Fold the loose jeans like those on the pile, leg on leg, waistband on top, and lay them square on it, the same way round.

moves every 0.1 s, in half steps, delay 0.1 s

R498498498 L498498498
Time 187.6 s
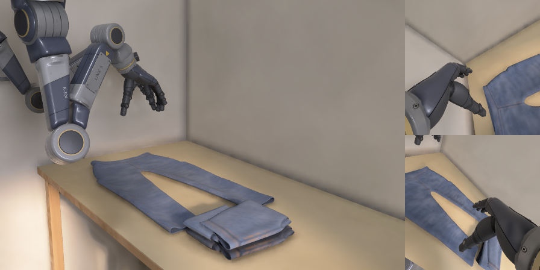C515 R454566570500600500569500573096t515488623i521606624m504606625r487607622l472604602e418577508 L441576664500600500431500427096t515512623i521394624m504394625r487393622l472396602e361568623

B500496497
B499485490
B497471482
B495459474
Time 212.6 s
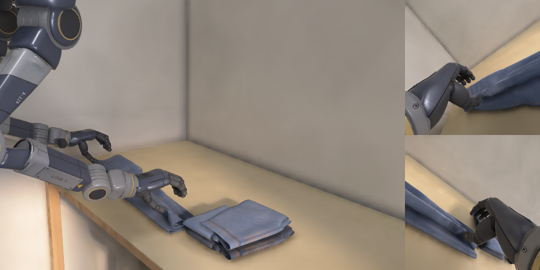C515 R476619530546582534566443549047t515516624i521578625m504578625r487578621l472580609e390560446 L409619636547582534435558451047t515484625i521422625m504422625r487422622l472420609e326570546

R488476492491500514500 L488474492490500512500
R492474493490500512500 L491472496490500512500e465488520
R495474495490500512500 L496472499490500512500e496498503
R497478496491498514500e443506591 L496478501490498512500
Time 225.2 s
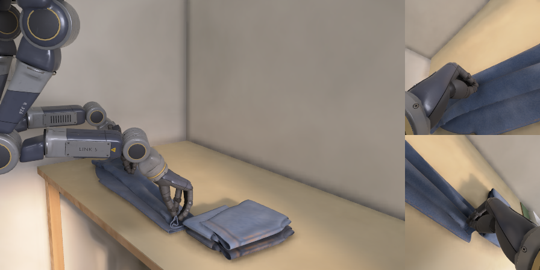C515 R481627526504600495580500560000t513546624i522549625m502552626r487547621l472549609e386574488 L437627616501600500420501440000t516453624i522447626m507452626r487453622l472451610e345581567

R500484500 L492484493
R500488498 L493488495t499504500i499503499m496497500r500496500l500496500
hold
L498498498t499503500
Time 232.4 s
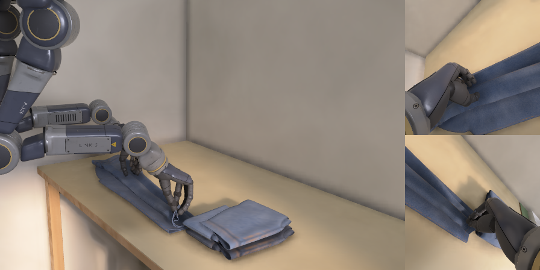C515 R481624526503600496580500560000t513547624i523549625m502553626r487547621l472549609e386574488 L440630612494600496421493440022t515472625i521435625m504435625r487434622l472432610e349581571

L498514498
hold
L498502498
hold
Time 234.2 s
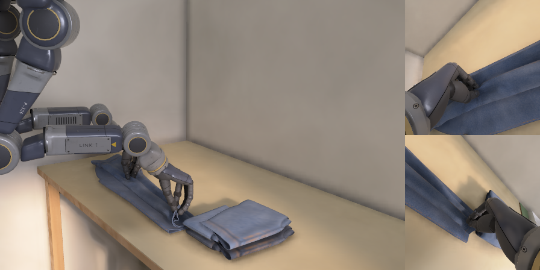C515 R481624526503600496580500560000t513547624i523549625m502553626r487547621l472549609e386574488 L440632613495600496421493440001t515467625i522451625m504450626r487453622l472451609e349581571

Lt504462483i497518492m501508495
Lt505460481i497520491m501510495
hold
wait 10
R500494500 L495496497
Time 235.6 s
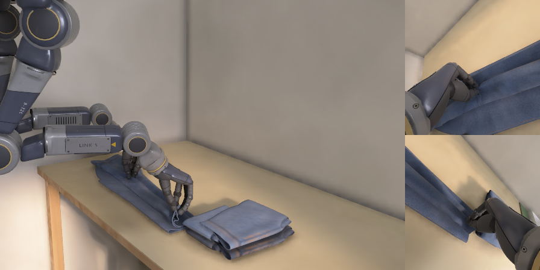C515 R481624526503600496580500560000t513547624i523549625m502553626r487547621l472549609e386574488 L440632613495600496421493440000t515464625i522450626m505449626r487453622l472451609e349581571

R500490500502500502500 L493488497500502500500
R500488500 L493480495502502500500
R500488500504500501500 L492474493504500497500
R502486502505500503500 L490474492503500495500i496522489
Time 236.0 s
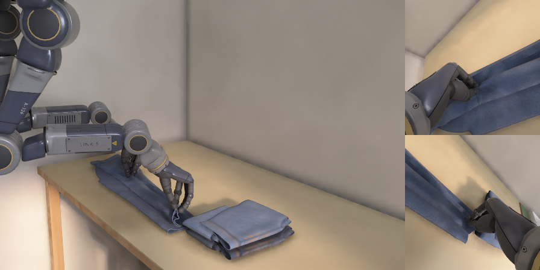C515 R481622526502600497580500560000t513547624i523549625m502553626r487547621l472549609e387575488 L439628612495600497420494440000t515462625i522449626m505449626r487453622l472451609e347581569

R502486502 L486476491503500495500
R502488502502500502500 L486480491503500495500
R502492502504500501500 L488486490503500495500
L495492495
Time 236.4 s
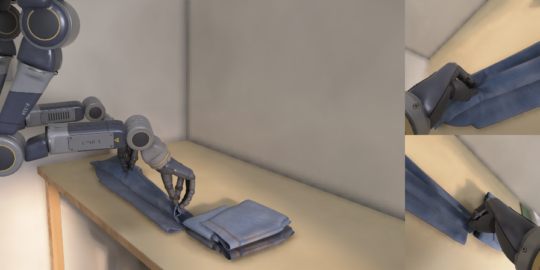C515 R482620527500600500580500560000t513547624i523549625m502553626r487547621l472549609e389576488 L436624610499600499420498440000t515461625i522448626m505449626r487453622l472451609e343580566

L498496498
hold
hold
hold
hold
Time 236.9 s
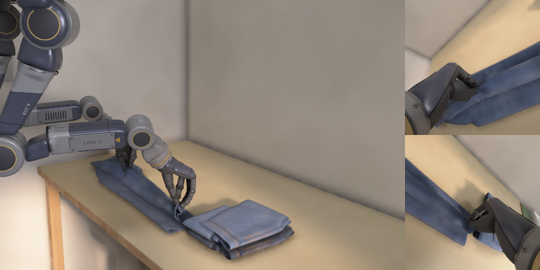C515 R482620527500600500580499560000t513547624i523549625m502553626r487547621l472549609e389576488 L436623610499600500420499440000t515461625i522448626m505449626r487453622l472451609e343580566

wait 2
Le504500491
hold
Re504500489
Re508502478
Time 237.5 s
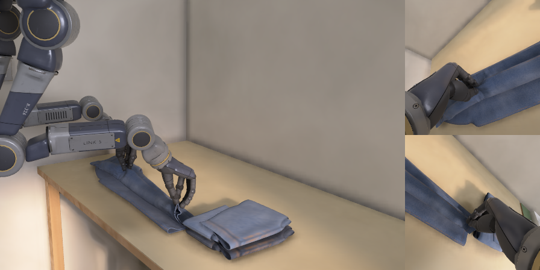C515 R482620527500600500580500560000t513547624i523549625m502553626r487547621l472549609e389576487 L436623610499600500420499440000t515461625i522448626m505449626r487453622l472451609e344580565

Re507502476
Re508500478
Re508500480
R502492502 L498494500
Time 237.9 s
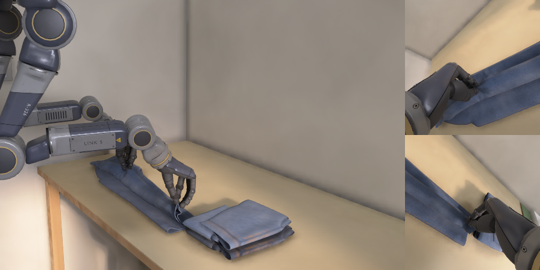C515 R482620527500600500580500560000t513547624i523549625m502553626r487547621l472549609e391576482 L436623610499600500420499440000t515461625i522448626m505449626r487453622l472451609e343580565

R507486505e517506492 L498486502
R510482508498500500500 L497482505
R510480508 L496480503
R512478510 L496478503
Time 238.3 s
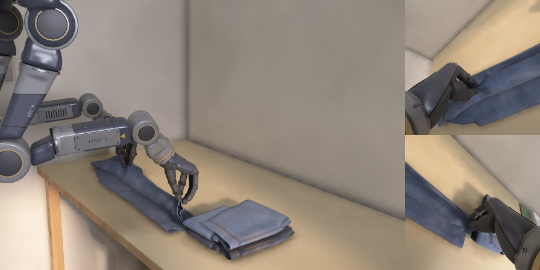C515 R485616528500600500580500560000t513547624i523549625m502553626r487547621l472549609e395577482 L436620611499600500420499440000t515461625i522448626m505449626r487453622l472451609e344580565

R513480512 L497478505
R515480513 L497478505
R517482513 L496478503502500498500
R520482516502500500500 L496478503
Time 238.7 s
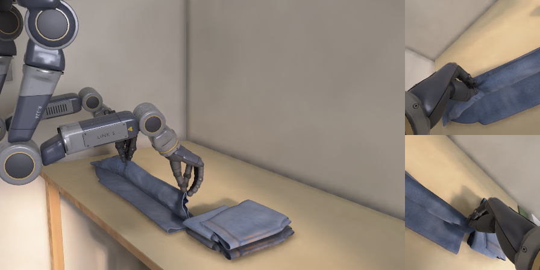C515 R489612532500600500580500560000t513547624i523549625m502553626r487547621l472549609e400579484 L436615612500600500420501440000t515461625i522448626m505449626r487453622l472451609e344580566

R522482518504500497500 L495476503503500495500
R522486518505500493500 L496476503505500493500
R520488516506500491500 L496480503507500492500
R510492510508500490500 L496488501506500491500
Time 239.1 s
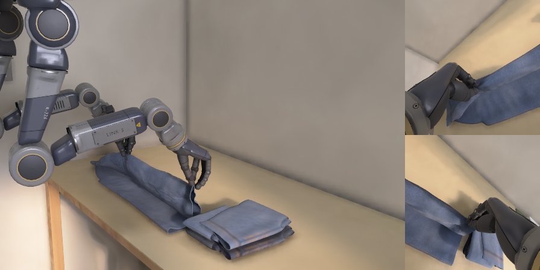C515 R493609536504600503580495560000t513547624i523549625m502553626r487547621l472549609e405580485 L435610613505600504420506440000t515461625i522448626m505449626r487453622l472451609e343580564

R500498500508500490500 L491496496506500491500
R487506488510500488500 L484504491510500488500
R476512481511500485500 L476512485511500485500e460476445
R466516476511500483500 L472516481511500485500m500511494
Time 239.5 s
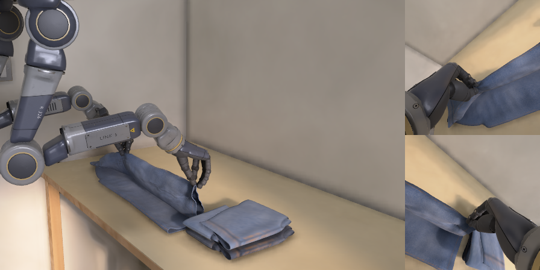C515 R492610535513599510579484559000t513547624i523549625m502553627r487547621l472549609e396578482 L433611611513599510421517441000t515461625i522448626m505449626r487453622l472451609e336577555

R464518475511500483500 L471518479513500483500
R466520476513500483500 L474520481513500483500
R469520478513500483500 L474522483511500485500
R469522478511500485500 L476522485511500485500
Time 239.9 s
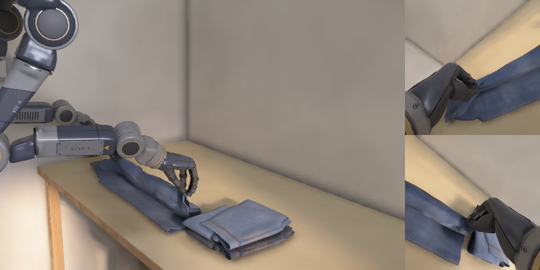C515 R484615529527594520575467557000t513548624i523549625m502553627r487547621l472549609e382570475 L427616607526594520424533444000t515461624i522448626m504449626r487453622l472451609e327569544

R471524477511500485500 L478524484511498483500
R473524479511500485500 L480524484511500485500
R478524482510502488500 L483522485510500488500
R483522485508502488500 L485522489508500488500
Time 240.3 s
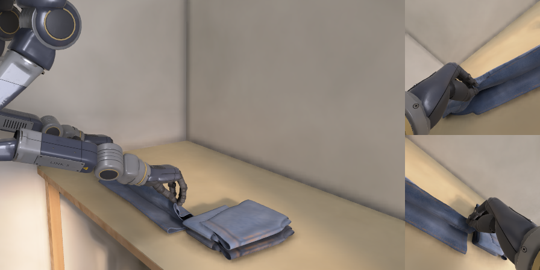C515 R479620526535590527572456554000t513548624i523549625m502553627r487547621l472549609e382563456 L423621604535590527428544446000t515461624i522448626m504449626r487453622l472451609e325563535

R485522487508502488500 L486520491508500488500
R487522488506500491500 L488520492508500490500
R488520492506500491500 L489518494507500492500
R489518494506500491500 L489518494505500493500
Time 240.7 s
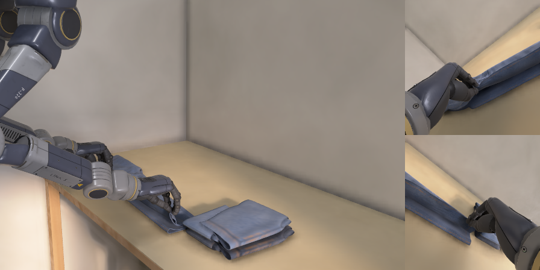C515 R477624523541586531568448551000t513548624i523549625m502553627r487547621l472549609e398556438 L421625602542585532432552449000t515460624i522448626m504449626r487453622l472451609e327561531

R489516496505500493500e539494482 L491516496505500493500
R491516496503500495500 L493514495503500493500
R493514497503500495500 L493512497503500495500
R496508499
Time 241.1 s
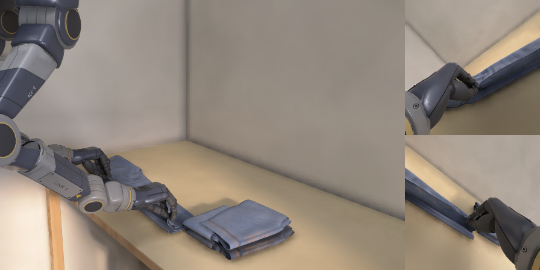C515 R475628522545582534566443550000t513548624i523549625m502553627r487547621l472549609e405556436 L420628601546582534434557451000t515460624i522448626m504449626r487453622l472451609e328561530

hold
L498500500
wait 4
R498500502 L498502502
hold
L500500502
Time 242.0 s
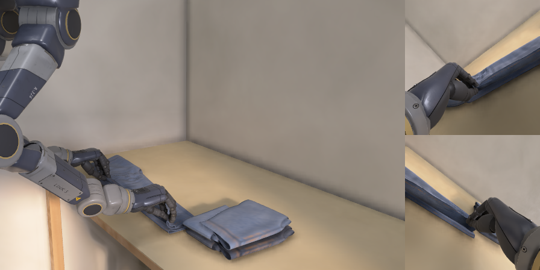C515 R475628522545582534566443549000t513548624i523549625m502553627r487547621l472549609e405556436 L420629601546582534434557451000t515460624i522448626m504449626r487453622l472451609e329561530

hold
hold
Ri496482491
R500500502t505527486i497485493m503490495r500502500l500502501 L498500502t504470485i497519491m500508495r500498500l500498501
R503502505502500500500t503507495i498498498m502500497r499510501l498508501 L501502504t502487494i498502498m500498498r500490501l499492501
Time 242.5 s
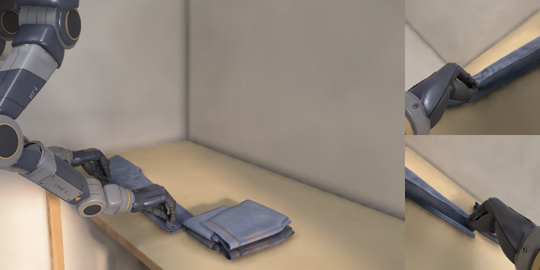C515 R475628522545582534566443549000t513548624i522550625m502553627r487547621l472550609e405556436 L420628601546582534434557451000t515460624i522447626m504449626r487453622l472450609e329561530

R505504505t502484501i500514501m501511500r499515501l499517501 L503502504t501507499i499491499m500490499r500486501l500484501
R507504505t502483501i500514500m501511499r500518501l500514500 L503502504t501514500i500488499m501489499r500486500l501483500
R505502503500500498500t502478501i500514500m502511499r501510499 L500502502500500498500t500517501i500487499m500487500r501492499l501489499
Rt500489500i499511498m501505499r501505499l501505499 Lt500509501i500493500m500492501r501493499
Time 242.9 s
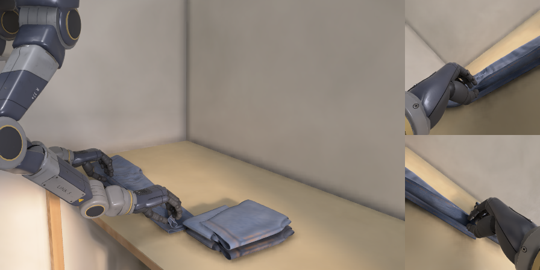C515 R476629523546582535565442549019t515531624i521564626m504565625r487566622l472565610e407557437 L420629602546582534435557451020t515471624i521435625m504437625r487437622l472433610e329562531

R498498500 Lt500502501i500498500m500497501r500496500
Rt500500501m500499500r500501500 Li500501500l500499500
Rt500503500i500506500m499500500r500498500l500499500
Rt500508499i500500501m500499500
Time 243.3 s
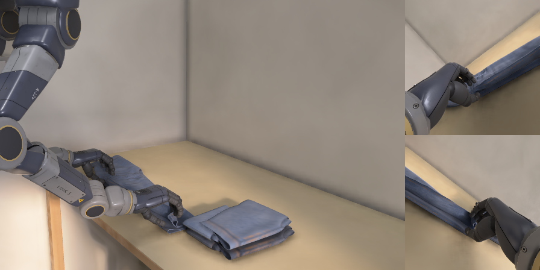C515 R476629523546582535565442549027t515528624i521572624m504568625r488566621l472568609e407557437 L420629602546582534435558451025t515473625i521433625m504433626r487433622l472431609e329562531

Rt501513496i500495500m500497499
Rt501515496i500492500m500496499
Rt501509497m500497499
R498498498t499488503i500499501m500502501r500503500l500502500 L498498498
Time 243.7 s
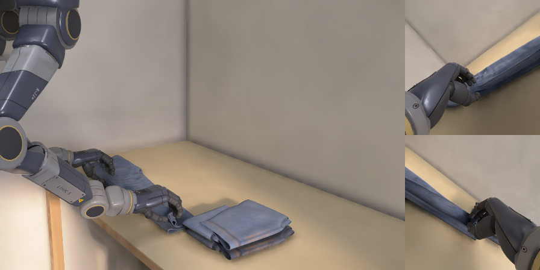C515 R476629523546582535565442549007t516542621i521565624m504564624r488565621l472567609e406557437 L420629602546582534435558451025t515473625i521433625m504433626r487433622l472431609e329562531

R491494494 L492494493
R483490489i501502502m500502501r500502500 L485488489
R481486488 L481484488500498502500
R484482491498500502500i500501500 L483482487
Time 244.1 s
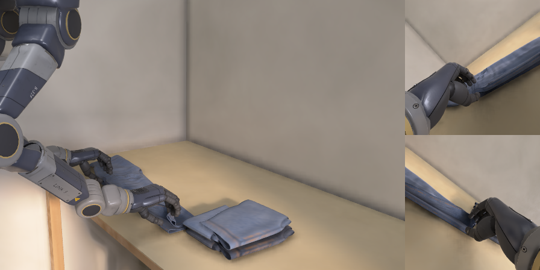C515 R474627521546582535565442549024t515528624i521567626m504567625r488567621l472569609e405554435 L418627600545582535435557450025t515473625i521433625m504433626r487433622l472431609e327559528

R491478494497500505500i500500499 L486480493498500502500
R493478497495500505500 L489478498497500505500
R496478501491500508500 L490476500494500509500
R496476503490500512500 L490476502490500512500
